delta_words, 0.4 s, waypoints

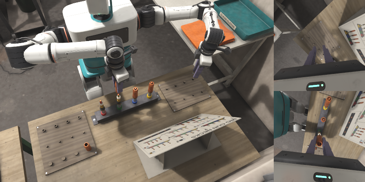R -61 755 477, 0 100 0, 49 0 -87, 25. L 340 823 620, 0 100 0, -13 0 -99, 29. Base. Camera 991, 3 85 52, 100 -3 0

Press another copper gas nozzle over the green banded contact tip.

R left 1 down 16 near 1 close 25 B500500500
